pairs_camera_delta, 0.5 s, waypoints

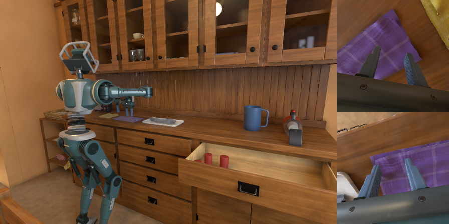R -356 27 1683, 4 98 20, -84 -8 54, 44. L -499 -10 1834, 3 98 20, -16 -19 97, 44. Base. Camera 599, -3 -98 -20

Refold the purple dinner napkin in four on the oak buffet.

R: position x=-9 y=-4 z=+1 rotation rx=-0.1 ry=+0.0 rz=+0.0 | L: position x=+16 y=-10 z=+15 rotation rx=+1.4 ry=+32.4 rz=+6.4 | base forward=+0 left=+0 turn_left=+0.0
